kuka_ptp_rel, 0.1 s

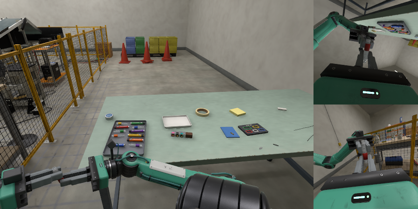R joints -12 45 5 121 -47 34 -77, 504 -265 158, 59 79 16, 81 -59 -5, 14. L joints 49 -7 -44 78 99 -72 126, 513 -256 190, -42 -89 -19, 91 -41 -8, 14. Torso joints 627. Camera 96 -84 597, 40 -79 -46, -89 -46 0

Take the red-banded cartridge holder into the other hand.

R: PTP_REL {A1 -0.06, A2 -0.05, A3 -0.01, A4 0.09, A5 -0.09, A6 -0.19, A7 -0.01}
R: GRIP(0.3)
L: GRIP(0.0)
